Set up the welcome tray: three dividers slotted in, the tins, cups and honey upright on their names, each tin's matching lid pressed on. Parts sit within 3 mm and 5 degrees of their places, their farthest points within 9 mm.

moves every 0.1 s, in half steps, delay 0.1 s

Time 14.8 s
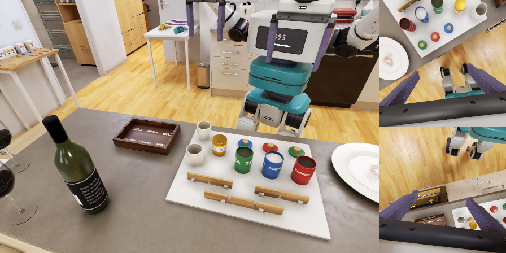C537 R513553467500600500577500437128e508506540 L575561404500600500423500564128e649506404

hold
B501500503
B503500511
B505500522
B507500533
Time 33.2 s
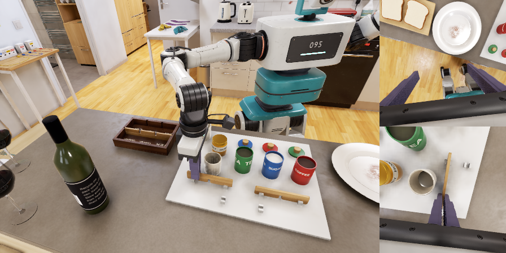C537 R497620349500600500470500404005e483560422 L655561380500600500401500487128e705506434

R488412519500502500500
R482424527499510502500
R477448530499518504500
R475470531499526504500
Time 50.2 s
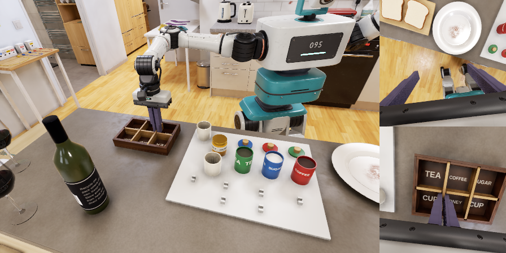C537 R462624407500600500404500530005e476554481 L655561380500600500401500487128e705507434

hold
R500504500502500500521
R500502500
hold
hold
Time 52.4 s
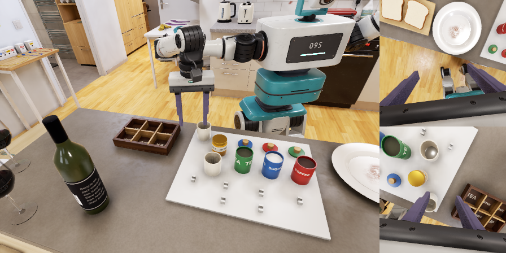C537 R502600384500600500400500496068e474560448 L655561380500600500401500487128e705507434

R592500447500478500500
R592500447500478500500e531520400
R594500446500478498500e537508407
R594500446500476498500e543498413
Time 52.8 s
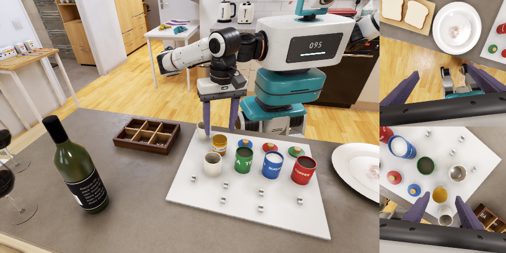C537 R522601372500600500402500479068e481564426 L655561380500600500401500487128e705507434

R592500447500474498500e544488419
R585502451498470500500e544474434 Le500502502
R579502454498468500500e543464446
R578504456500478498500e545462450
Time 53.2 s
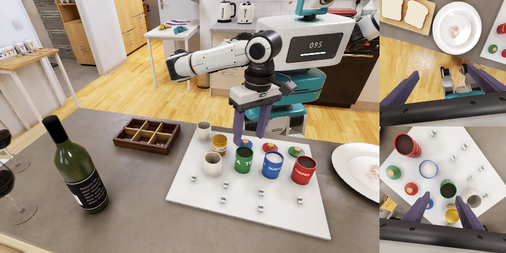C537 R539601362499600500408500461068e489561413 L655561380500600500401500487128e705507434

R574508457500488498500e548478451
R557512465
R538514478
R518510489
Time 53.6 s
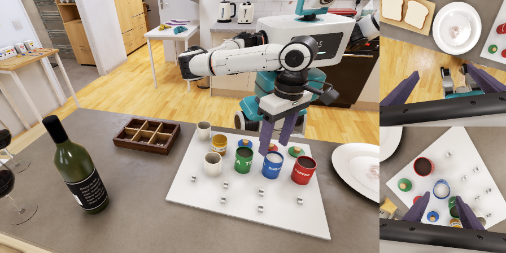C537 R554603354500600501412500453068e500556401 L655561380500600500401500487128e705506434

hold
hold
hold
hold
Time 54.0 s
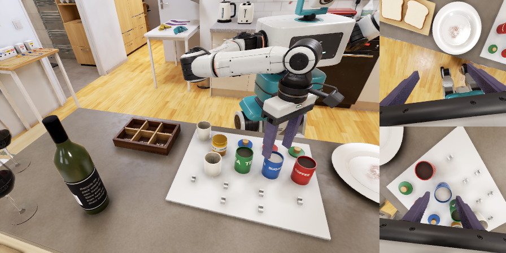C537 R555604353500600500411500453068e500556401 L655561380500600500401500487128e705506434

R500520500
R500540498
R500548498
R500546500
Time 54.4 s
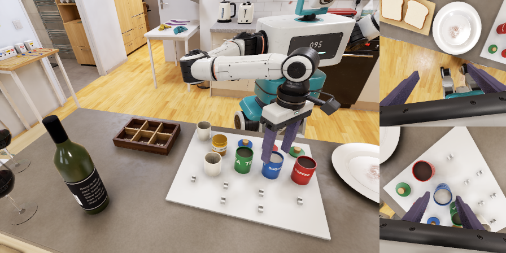C537 R555609353500600500411500454068e500558401 L655561380500600500401500487128e705506434

R500536500
R500524500498500500472
R500512500
R500506500500500500500
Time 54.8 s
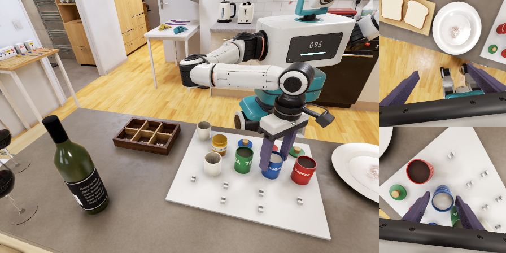C537 R555616353500600500411500453068e499561402 L655561380500600500401500487128e705506434

hold
hold
hold
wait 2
R500494500 L500496500
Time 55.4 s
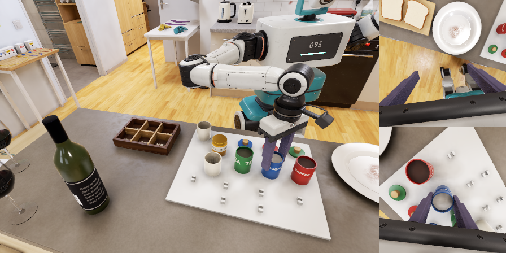C537 R555617353500600500411500454051e499561402 L655561380500600500401500487128e705506434

R500482500e498478500 L500482500e500482500
R500468500e498462500 L500468500e500466500
R500462500e500460500 L500464500e500462500
R500470502e500472500 L500472500e500470500
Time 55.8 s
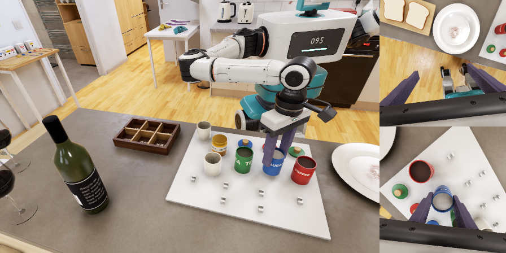C537 R555612353500600500411500453051e499557402 L655556380500600500401500487128e705503434

R500484500e500486500 L500486500
hold
hold
hold
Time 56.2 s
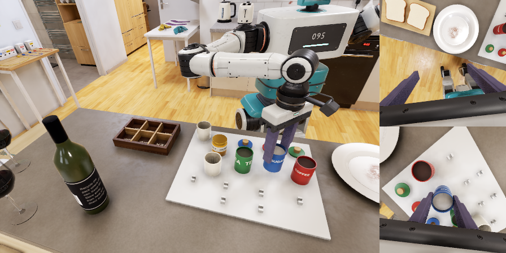C537 R555609353500600500411500454051e499553402 L655553380500600500401500487128e705499434

hold
R499478502
R495456503
R478434510
R457426517
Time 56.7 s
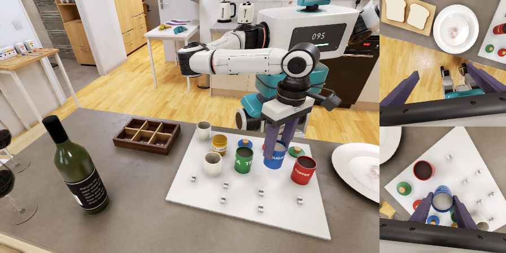C537 R554602354500600500412500453051e498550403 L655553380500600500401500487128e705499434

R432446527
R412474536
R402492538
R400498539
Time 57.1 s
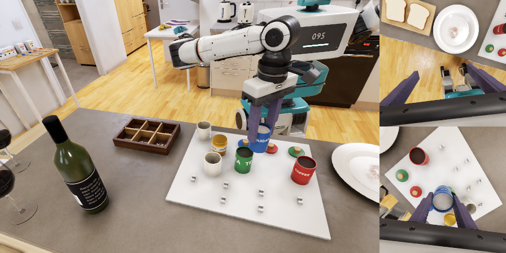C537 R538593360500600499411500453051e488549415 L655553380500600500401500487128e705499434

R403500540
R403500540
R402500538
R402500538
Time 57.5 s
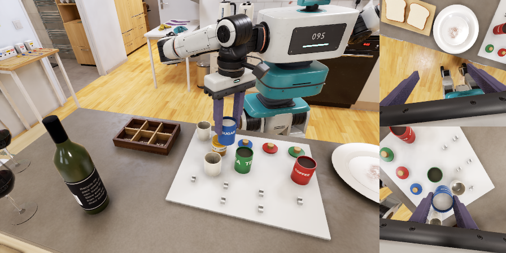C537 R519593368500600499411500453051e480551427 L655553380500600500401500487128e705499434

R402498538
R402498538
R402500538
R403500540
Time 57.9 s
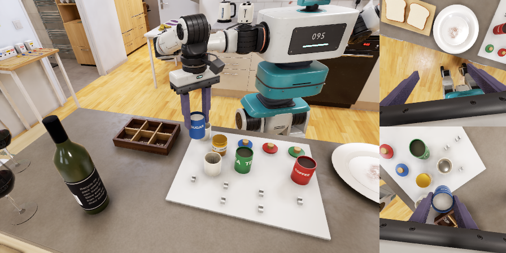C537 R497592376500600500411500453051e475552443 L655553380500600500401500487128e705499434

R403500540
R402500538
R402498538e496506536
R402500538e497508530
